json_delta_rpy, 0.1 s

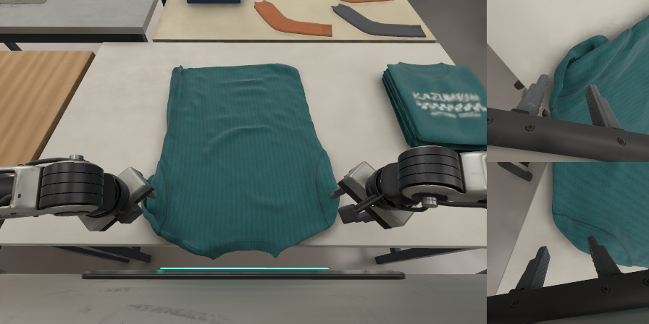R 262 -227 878, 13 6 -99, 74 66 14, 55. L 265 228 877, 23 5 -97, 69 -72 12, 55. Base. Head 0 60. Camera 107 0 1338, 50 0 -87, 0 -100 0

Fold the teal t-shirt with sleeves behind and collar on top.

{"right": {"position": {"x": 3.4, "y": -1.1, "z": 2.1}, "rotation": {"roll": -0.2, "pitch": 0.4, "yaw": 3.9}, "grip": 0.55}, "left": {"position": {"x": 3.9, "y": 1.2, "z": 2.0}, "rotation": {"roll": 0.1, "pitch": 1.1, "yaw": -3.3}, "grip": 0.55}}
